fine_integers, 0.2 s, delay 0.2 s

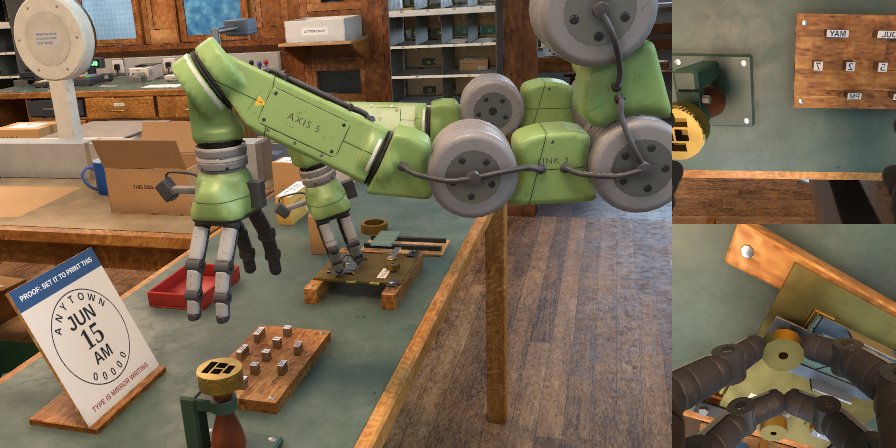R 492 -131 66, -20 -11 -97, 49 -87 0, 19, tips 18 -17 147, 18 17 146, -18 6 143, -18 -7 143. L 483 285 185, 0 0 -100, 0 -100 0, 126, tips 18 74 147, 18 -74 147, -18 -74 147, -18 74 147. Base. Camera 54 1065 535, 34 -89 -30, -94 -33 -7
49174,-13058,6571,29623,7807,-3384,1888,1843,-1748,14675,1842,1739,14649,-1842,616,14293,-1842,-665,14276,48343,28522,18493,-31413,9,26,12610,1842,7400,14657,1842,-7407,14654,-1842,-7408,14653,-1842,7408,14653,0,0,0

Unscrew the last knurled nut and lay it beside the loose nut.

48960,-12903,6625,30252,5689,-3473,2045,1851,-1875,14682,1842,1876,14669,-1842,738,14320,-1842,-787,14292,48322,28525,18500,-31404,8,3,12610,1842,7401,14657,1842,-7409,14653,-1842,-7409,14653,-1842,7409,14653,-5,-10,-1
